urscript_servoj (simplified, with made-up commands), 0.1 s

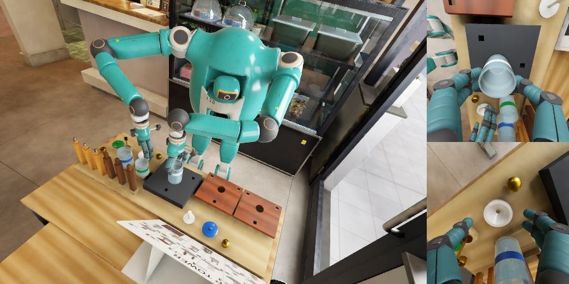R joints 56 75 -72 122 66 -69 15, 344 -283 61, 1 0 -100, 66 75 0, 87, tips 0 -53 146, 12 52 147, -12 51 147. L joints 79 11 -64 77 -115 94 65, 429 -92 125, -1 -1 -100, 98 -20 0, 52, tips 0 35 145, 12 -34 146, -12 -35 146. Torso joints 468. Base. Camera 923 95 751, -74 -9 -67, -25 96 15
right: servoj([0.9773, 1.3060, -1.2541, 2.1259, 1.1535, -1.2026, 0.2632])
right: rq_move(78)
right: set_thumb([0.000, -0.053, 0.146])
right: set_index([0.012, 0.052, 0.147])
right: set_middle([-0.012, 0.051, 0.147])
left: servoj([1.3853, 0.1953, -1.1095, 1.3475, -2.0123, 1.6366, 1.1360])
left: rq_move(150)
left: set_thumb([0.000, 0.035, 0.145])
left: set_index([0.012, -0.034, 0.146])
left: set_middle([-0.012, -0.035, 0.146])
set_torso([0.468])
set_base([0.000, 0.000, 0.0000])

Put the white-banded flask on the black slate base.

right: set_index([0.012, 0.052, 0.146])
left: servoj([1.3768, 0.1913, -1.1180, 1.3372, -2.0199, 1.6237, 1.1310])
left: rq_move(181)
left: set_thumb([0.000, 0.021, 0.142])
left: set_index([0.012, -0.023, 0.145])
left: set_middle([-0.012, -0.023, 0.145])
